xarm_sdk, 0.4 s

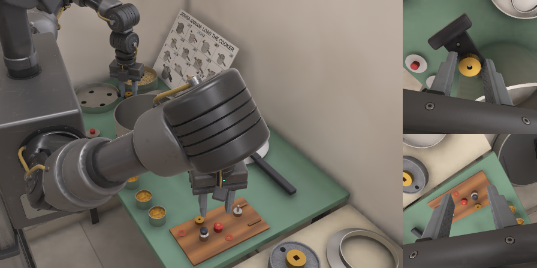R 361 -299 293, 0 0 -100, -98 20 0, 44. L 366 431 137, 0 0 -100, 80 -60 0, 33. Base. Camera 63 -847 988, 33 71 -62, 92 -40 3
right.set_servo_cartesian([360.6, -299.1, 292.5, -179.8, 0.2, -101.6])
right.set_gripper_position(339)
left.set_servo_cartesian([365.9, 431.0, 137.2, 180.0, -0.1, 53.1])
left.set_gripper_position(259)
base.move(0.0, 0.0, 0.0)

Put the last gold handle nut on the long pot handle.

right.set_servo_cartesian([360.7, -299.3, 292.4, -179.8, 0.2, -101.6])
left.set_servo_cartesian([366.6, 431.1, 181.3, 180.0, -0.1, 53.1])
